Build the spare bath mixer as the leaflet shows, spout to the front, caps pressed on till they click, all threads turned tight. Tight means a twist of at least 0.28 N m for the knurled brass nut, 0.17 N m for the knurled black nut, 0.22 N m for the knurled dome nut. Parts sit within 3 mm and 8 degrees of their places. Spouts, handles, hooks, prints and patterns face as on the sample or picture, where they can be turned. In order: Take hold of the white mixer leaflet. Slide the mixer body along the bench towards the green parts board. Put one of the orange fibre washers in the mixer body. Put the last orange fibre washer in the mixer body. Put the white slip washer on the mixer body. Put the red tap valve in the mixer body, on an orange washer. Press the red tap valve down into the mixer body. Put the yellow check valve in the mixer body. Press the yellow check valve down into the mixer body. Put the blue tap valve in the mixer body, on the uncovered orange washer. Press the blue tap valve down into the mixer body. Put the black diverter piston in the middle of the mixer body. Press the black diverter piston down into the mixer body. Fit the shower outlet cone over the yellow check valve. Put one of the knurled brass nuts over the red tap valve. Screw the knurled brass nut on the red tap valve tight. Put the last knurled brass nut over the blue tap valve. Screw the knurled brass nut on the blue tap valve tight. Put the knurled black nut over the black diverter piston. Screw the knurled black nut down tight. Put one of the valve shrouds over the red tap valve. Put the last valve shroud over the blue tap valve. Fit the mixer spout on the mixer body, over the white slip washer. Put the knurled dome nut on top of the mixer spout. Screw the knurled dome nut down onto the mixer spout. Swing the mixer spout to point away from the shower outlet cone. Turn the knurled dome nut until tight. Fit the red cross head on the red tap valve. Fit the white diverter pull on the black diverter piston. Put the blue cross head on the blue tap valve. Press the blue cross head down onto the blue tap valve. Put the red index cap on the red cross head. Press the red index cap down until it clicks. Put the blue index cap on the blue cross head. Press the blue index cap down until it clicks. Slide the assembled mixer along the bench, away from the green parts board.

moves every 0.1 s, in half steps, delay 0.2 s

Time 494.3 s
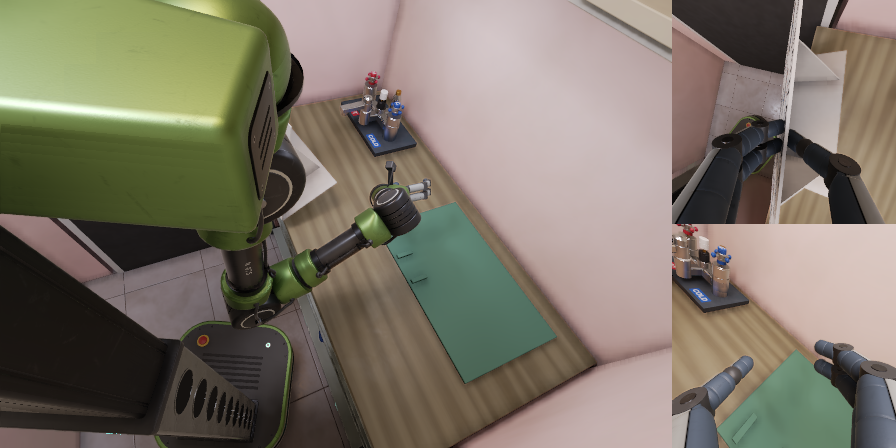C555 R560657390562539568576449460066t500458645i512541647m488540647e467660311 L460625432475596515585514551000t500507644i512494646m488493646e416629370

L602504475500518500500
L585504475501514498500
L553502481
L525500489500504497500
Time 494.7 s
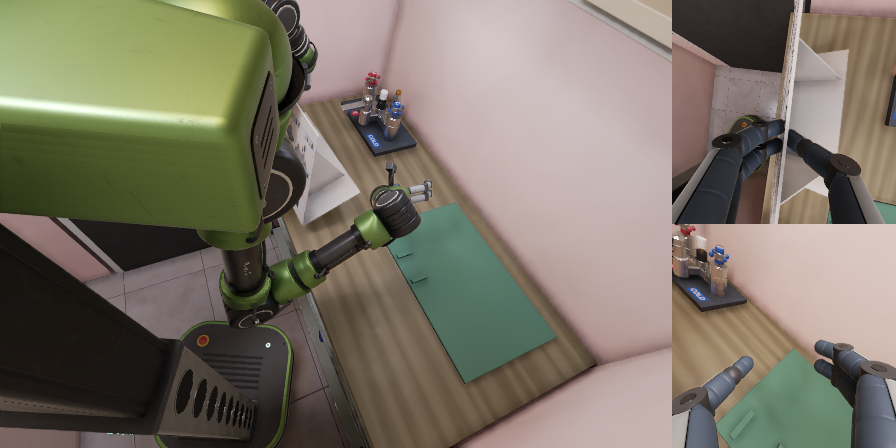C555 R560656389562539568576449459066t500458645i512541647m488540647e467660311 L480625429476595518589515542000t500507644i512494646m488493646e425622368

hold
hold
hold
hold
